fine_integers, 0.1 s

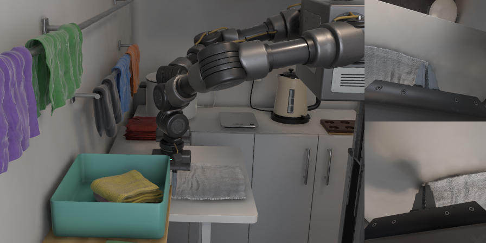R 553 -4 20, 1 4 -100, -100 0 -1, 4. L 550 220 20, 1 -1 -100, 100 0 1, 5. Base. Camera 497 1540 645, 2 -95 -30, -100 -2 1
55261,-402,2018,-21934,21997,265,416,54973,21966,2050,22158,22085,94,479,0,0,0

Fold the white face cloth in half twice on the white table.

54645,-432,4279,-21743,21807,-60,0,54325,22073,4313,21947,21872,428,37,11,0,0
